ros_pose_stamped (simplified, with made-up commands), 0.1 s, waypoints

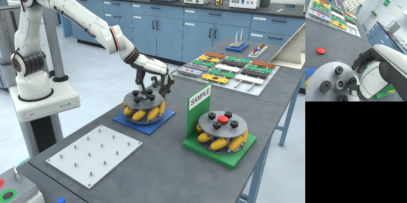R 578 392 120, 2 8 -100, 21 97 8, 49, tips 20 29 176, 34 98 178, 8 99 177, -14 58 86, -31 57 76. Camera 1399 -117 616, -75 45 -48, 53 85 -2
pose: {position: {x: 0.5781, y: 0.3918, z: 0.1199}, orientation: {x: 0.107, y: 0.993, z: 0.040, w: 0.003}}
gripper: {position: 0.0488}
thumb: {thumb_x: 0.0198, thumb_y: 0.0287, thumb_z: 0.1762}
index: {index_x: 0.0339, index_y: 0.0985, index_z: 0.1778}
middle: {middle_x: 0.0083, middle_y: 0.0991, middle_z: 0.1775}
ring: {ring_x: -0.0142, ring_y: 0.0575, ring_z: 0.0860}
little: {little_x: -0.0311, little_y: 0.0571, little_z: 0.0763}

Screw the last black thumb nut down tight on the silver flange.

pose: {position: {x: 0.5696, y: 0.4079, z: 0.1238}, orientation: {x: 0.107, y: 0.994, z: 0.038, w: 0.002}}
gripper: {position: 0.0609}
thumb: {thumb_x: 0.0226, thumb_y: 0.0231, thumb_z: 0.1755}
index: {index_x: 0.0338, index_y: 0.1044, index_z: 0.1778}
middle: {middle_x: 0.0087, middle_y: 0.1033, middle_z: 0.1775}
ring: {ring_x: -0.0143, ring_y: 0.0575, ring_z: 0.0909}
little: {little_x: -0.0299, little_y: 0.0565, little_z: 0.0813}
